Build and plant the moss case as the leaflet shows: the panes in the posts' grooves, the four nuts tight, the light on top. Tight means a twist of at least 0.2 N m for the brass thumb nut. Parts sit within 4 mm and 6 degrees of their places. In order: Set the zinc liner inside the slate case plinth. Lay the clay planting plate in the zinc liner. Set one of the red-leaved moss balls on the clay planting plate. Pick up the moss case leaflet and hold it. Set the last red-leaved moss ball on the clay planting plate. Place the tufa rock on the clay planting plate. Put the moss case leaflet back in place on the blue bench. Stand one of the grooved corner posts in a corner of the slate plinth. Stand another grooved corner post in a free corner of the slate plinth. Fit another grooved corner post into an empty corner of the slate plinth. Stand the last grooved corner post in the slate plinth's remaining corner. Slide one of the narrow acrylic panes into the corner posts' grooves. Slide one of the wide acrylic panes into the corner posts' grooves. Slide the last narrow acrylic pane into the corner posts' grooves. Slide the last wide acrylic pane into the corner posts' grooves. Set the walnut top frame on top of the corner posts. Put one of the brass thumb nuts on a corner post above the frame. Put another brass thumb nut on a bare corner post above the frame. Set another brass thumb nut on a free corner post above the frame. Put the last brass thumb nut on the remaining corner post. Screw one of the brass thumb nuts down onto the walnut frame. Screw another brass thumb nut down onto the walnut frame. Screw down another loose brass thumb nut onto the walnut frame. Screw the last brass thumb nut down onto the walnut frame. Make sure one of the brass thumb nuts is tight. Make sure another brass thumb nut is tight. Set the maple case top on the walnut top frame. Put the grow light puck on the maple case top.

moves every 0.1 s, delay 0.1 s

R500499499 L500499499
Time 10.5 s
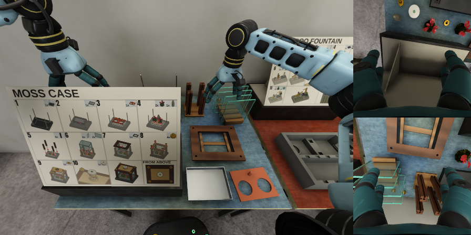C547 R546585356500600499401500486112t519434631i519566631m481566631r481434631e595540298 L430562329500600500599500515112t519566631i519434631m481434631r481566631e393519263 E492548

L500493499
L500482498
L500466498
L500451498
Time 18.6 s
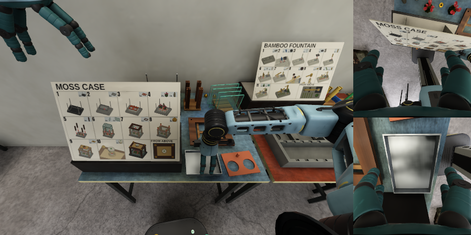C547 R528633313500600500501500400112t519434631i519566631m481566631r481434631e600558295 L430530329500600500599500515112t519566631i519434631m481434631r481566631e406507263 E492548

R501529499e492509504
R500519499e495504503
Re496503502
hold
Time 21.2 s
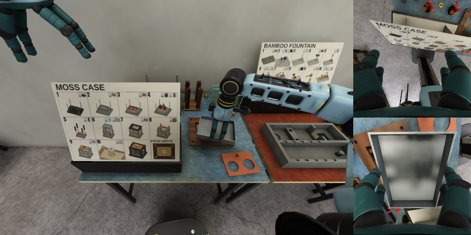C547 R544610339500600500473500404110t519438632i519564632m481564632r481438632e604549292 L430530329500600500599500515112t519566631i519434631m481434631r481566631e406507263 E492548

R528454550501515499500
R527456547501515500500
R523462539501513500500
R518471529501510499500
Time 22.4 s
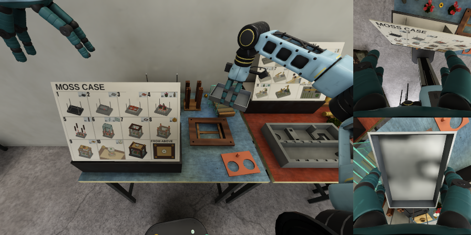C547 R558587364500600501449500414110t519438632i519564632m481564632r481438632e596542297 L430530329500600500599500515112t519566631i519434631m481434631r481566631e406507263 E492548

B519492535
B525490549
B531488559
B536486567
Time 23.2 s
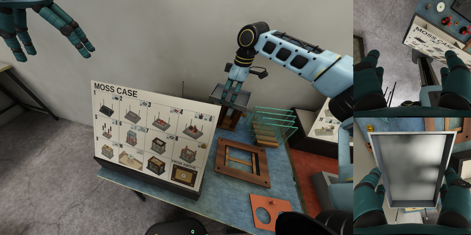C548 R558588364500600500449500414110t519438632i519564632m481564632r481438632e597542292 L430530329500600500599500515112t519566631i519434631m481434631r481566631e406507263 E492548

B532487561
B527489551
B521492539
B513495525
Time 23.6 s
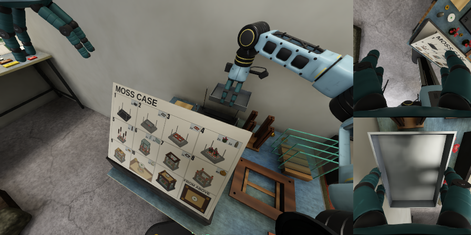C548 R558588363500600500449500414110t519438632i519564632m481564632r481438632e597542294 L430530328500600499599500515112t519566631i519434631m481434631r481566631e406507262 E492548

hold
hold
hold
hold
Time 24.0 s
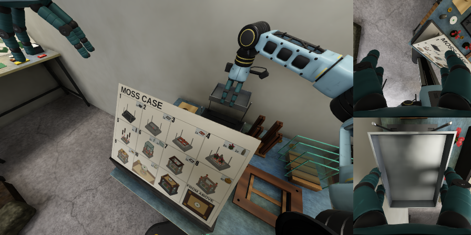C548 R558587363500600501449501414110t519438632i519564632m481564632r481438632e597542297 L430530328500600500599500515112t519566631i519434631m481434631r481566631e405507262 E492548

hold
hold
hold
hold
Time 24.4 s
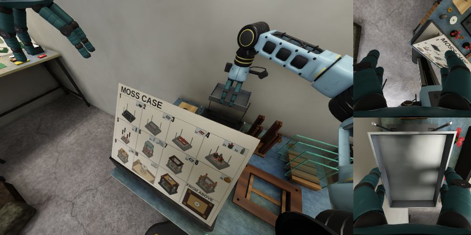C548 R558588364500600500449500414110t519438632i519564632m481564632r481438632e596542297 L430530329500600499599500515112t519566631i519434631m481434631r481566631e406507263 E492548

hold
R500511498
R500526498
R501545497
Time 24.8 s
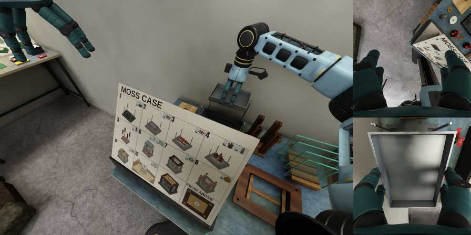C547 R558589364500600501449501414110t519438632i519564632m481564632r481438632e596543297 L430530329500600500599500515112t519566631i519434631m481434631r481566631e406507263 E492548

R502557496
R503566495
R503570495e501522499
R503570496
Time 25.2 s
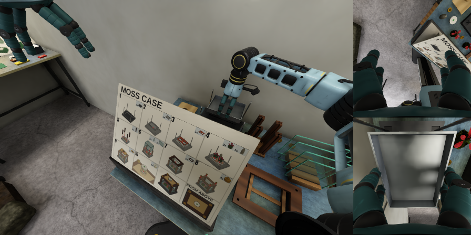C548 R559608363500600500449500414110t519438632i519564632m481564632r481438632e598549297 L430530329500600500599500515112t519566631i519434631m481434631r481566631e406507263 E492548

R501567497
R500557498
R500544498500500500500
R500527498
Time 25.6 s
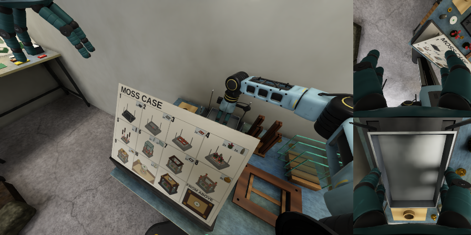C548 R559629362500600500449500414110t519438632i519564632m481564632r481438632e597556297 L430530329500600500599500515112t519566631i519434631m481434631r481566631e406507263 E492548

hold
hold
hold
hold
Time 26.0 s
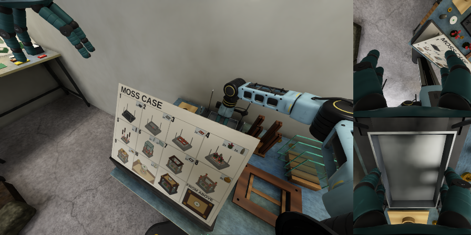C548 R559635362500600500449500414110t519438632i519564632m481564632r481438632e597559298 L430530329500600500599500515112t519566631i519434631m481434631r481566631e406507263 E492548

hold
hold
hold
R499498498
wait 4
R499500501
R498501502
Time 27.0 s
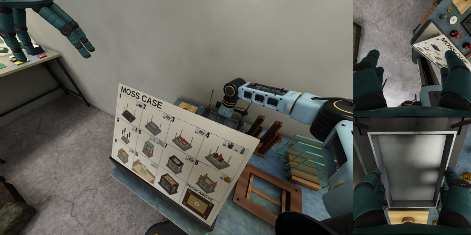C548 R559634362500600500449500414110t519438632i519564632m481564632r481438632e597559298 L430530329500600500599500515112t519566631i519434631m481434631r481566631e406507263 E492548

R497502503500501501500
R497502503
R497503503
R498504502500500500500
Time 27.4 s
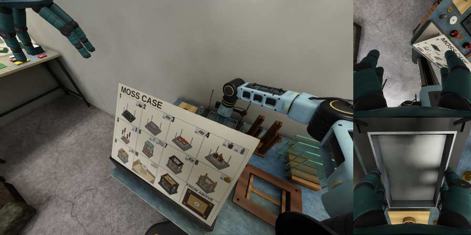C548 R558635363500600500448500414110t519438632i519564632m481564632r481438632e595560298 L430530329500600500599500515112t519566631i519434631m481434631r481566631e406507263 E492548

R499504501
R499505500
R499505499
R500505499
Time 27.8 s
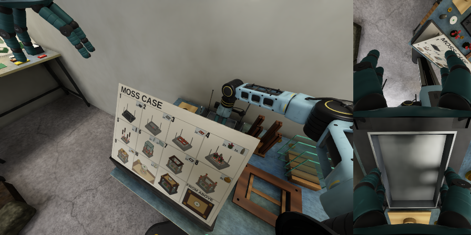C548 R558637364500600500448500414110t519438632i519564632m481564632r481438632e594561299 L430530329500600500599500515112t519566631i519434631m481434631r481566631e406507263 E492548

R500503499
hold
hold
Rt500523504i500463504m500464504r500536504
Rt500508502i500488503m500488503r500512503
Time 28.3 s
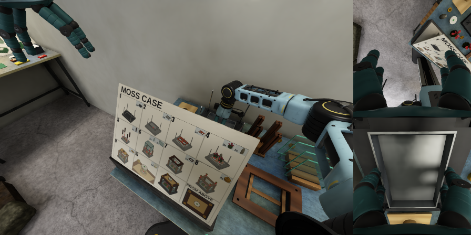C547 R558639364500600500448500414111t519438632i519565632m481565632r481437632e594561299 L430530329500600500599500515112t519566631i519434631m481434631r481566631e406507263 E492548

R500498499t500499500i500500501m500500501r500499500
R500489499i500499500m500499500
R500480499
R500480499
Rt500499500
Ri500501500m500501500r500499500
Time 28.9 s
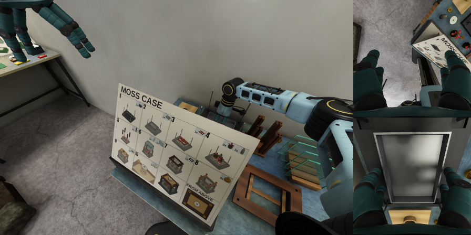C548 R558634364500600500448500414111t519437632i519564632m481564632r481436632e595560299 L430530329500600500599500515112t519566631i519434631m481434631r481566631e406507263 E492548

Rt500498500i500502500m500502500r500498500
Rr500498499
hold
R499498497t500511499i500489499m500489499r500511499
R498495495
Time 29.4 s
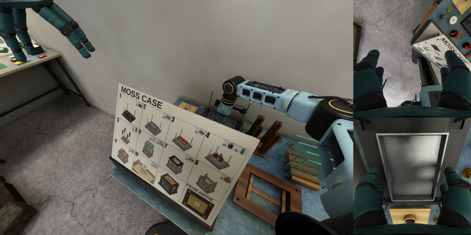C548 R558633364500600500448500414112t519434632i519566632m481566632r481435631e595559299 L430530329500600500599500515112t519566631i519434631m481434631r481566631e406507263 E492548

R498492493500499500500t500510499i500490499m500490499r500511500
R497489491t500511500i500490500m500490500r500511500e504493498
R496487488t500512500i500488500m500488500r500512500
R496485486500499500500t500512500i500488500m500488500r500511500
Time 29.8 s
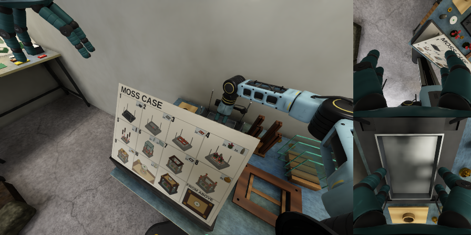C548 R557631363500600500449500414089t519448631i519553631m481553631r481448631e596558298 L430530329500600500599500515112t519566631i519434631m481434631r481566631e406507263 E492548

R496483484t500511500i500489500m500489500r500511500
R495481483499498500500t500512500i500489500m500489500r500511500
R495479481499498500500t500512500i500489500m500488500r500511500
R495478479499497500500t500512500i500488500m500488500r500512500
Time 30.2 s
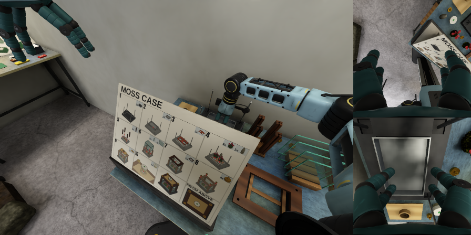C547 R556626358500600500450500413060t519464631i519539631m481539631r481461631e599555296 L430530329500600500599500515112t519566631i519434631m481434631r481566631e406507263 E492548

R497478477500497500500t500512500i500488500m500488500r500512500
R498479475500497500500t500506500i500488500m500488500r500512500
R501481474500496500500t500505500i500494500m500494500r500506500
R504484473500496500500i500494500m500495500r500505500
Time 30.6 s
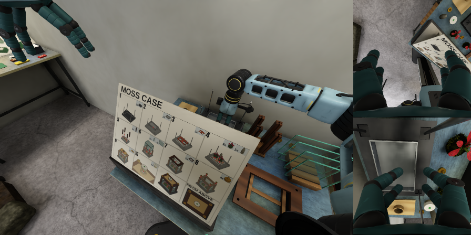C547 R555619351500600500453500412032t519478631i519526632m481525632r481475632e604553292 L430530329500600500599500515112t519566631i519434631m481434631r481566631e406507263 E492548

R509487473499495500500t500507498i500492497m500492497r500508497
R514490474499495500500t500501500i500498500m500498500r500502500
R519489478499495500500t500499500
R522487482500496500500
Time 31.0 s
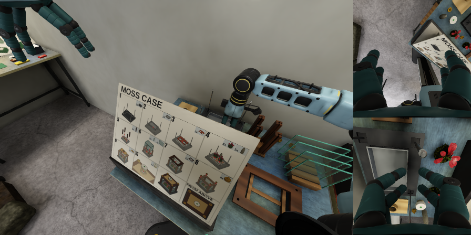C547 R557615343500600500457500410020t519482630i519518630m481518630r481482630e609552287 L430530329500600500599500515112t519566631i519434631m481434631r481566631e406507263 E492548

R524484486500496500500
R524482489
R523481492499497500500
R521481494499497499500
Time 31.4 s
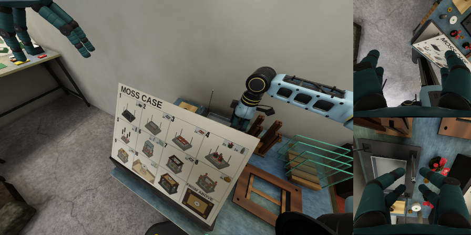C547 R565610338499600500462500408024t519480631i519520631m481520631r481480631e614552279 L430530329500600500599500515112t519566631i519434631m481434631r481566631e406507263 E492548

R519482495
R517484496500498499500
R515486497500498500500
R513487497
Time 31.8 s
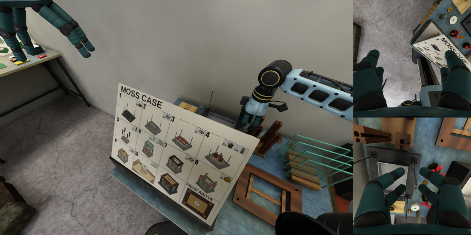C547 R571604337500600500464500407024t519480631i519520631m481520631r481480631e617551275 L430530329500600500599500515112t519566631i519434631m481434631r481566631e406507263 E492548

R511489498
R508491498
R506493499
R503496499
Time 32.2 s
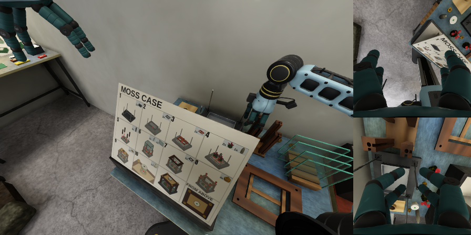C547 R575601336499600500465500406024t519480631i519520631m481520631r481480631e618551273 L430530329500600500599500515112t519566631i519434631m481434631r481566631e406507263 E492548

hold
hold
B499501499
B494504495
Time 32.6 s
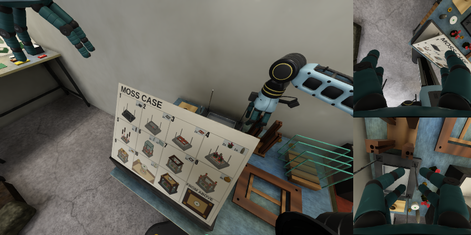C547 R576600336500600500465500406024t519480631i519520631m481520631r481480631e618551272 L430530329500600500599500515112t519566631i519434631m481434631r481566631e406507263 E492548

B483511486
B471518475
B461525466
B454531461
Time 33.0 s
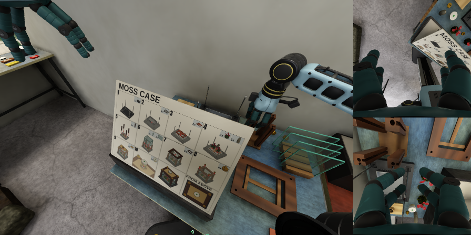C548 R576600335500600499465499406024t519480631i519520631m481520631r481480631e618550274 L430530328500600499599500515112t519566631i519434631m481434631r481566631e405507262 E492548

B449534457
B449534456
B452533458
B457529462
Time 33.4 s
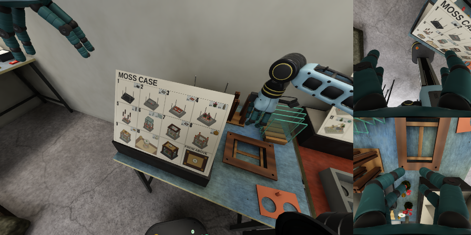C547 R576600337500600500465500406024t519480631i519520631m481520631r481480631e619551278 L430530329500600500599500515112t519566631i519434631m481434631r481566631e406507265 E492548

B465523469
R500500500500499500500 B475516478
B487509489
L501501503
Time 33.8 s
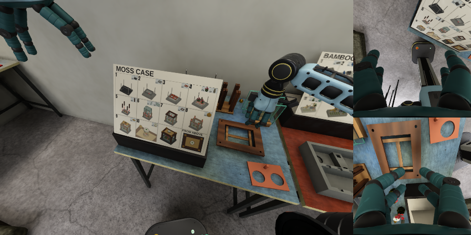C547 R576600337500600500466500406024t519480631i519520631m481520631r481480631e619551276 L430530329500600500599500515112t519566631i519434631m481434631r481566631e407507266 E492548

hold
hold
hold
hold
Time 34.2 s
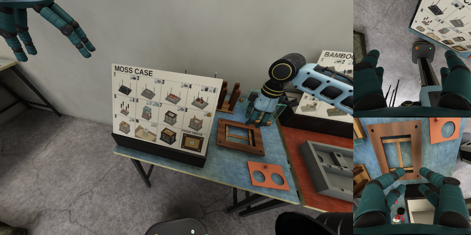C548 R576600336500600499466499406024t519480631i519520631m481520631r481480631e618550272 L430530329500600499599500515112t519566631i519434631m481434631r481566631e406507263 E492548

hold
hold
hold
hold
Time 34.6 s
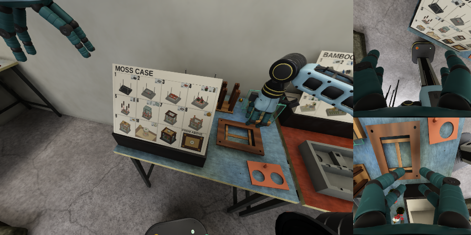C547 R576600336500600500466500406024t519480631i519520631m481520631r481480631e618551273 L430530329500600500599500515112t519566631i519434631m481434631r481566631e406507264 E492548

hold
hold
hold
R500500497
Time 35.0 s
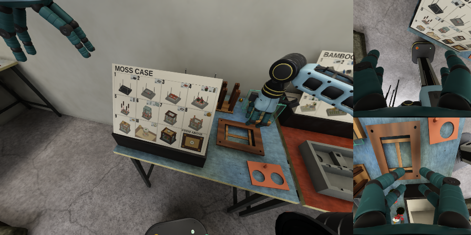C547 R576600336500600500466500406024t519480631i519520631m481520631r481480631e618551272 L430530329500600500599500515112t519566631i519434631m481434631r481566631e406507263 E492548

R505506491500498500500
R511513481500496500500
R520519466500494500500
R528521453500492500500
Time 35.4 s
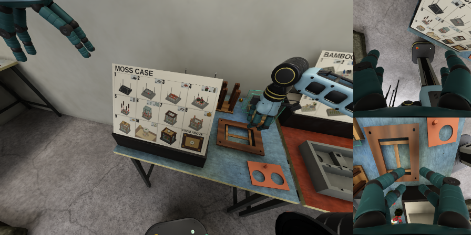C548 R578602333500600500469500405024t519480631i519520631m481520631r481480631e620551270 L430530329500600499599500515112t519566631i519434631m481434631r481566631e406507263 E492548

R534521443500490500500
R536523439500489499500
R530532447500490499500
R522542460500492499500e501503455
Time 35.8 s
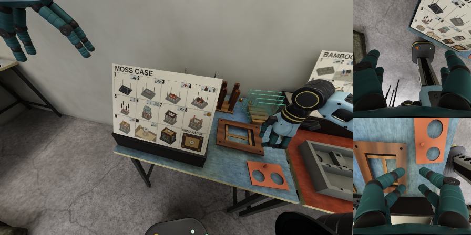C547 R589610316500600501479501402024t519480631i519520631m481520631r481480631e625554251 L430530329500600500599500515112t519566631i519434631m481434631r481566631e406507264 E492548

R513545476499495500500e499503476
R506539488
R502525495
hold
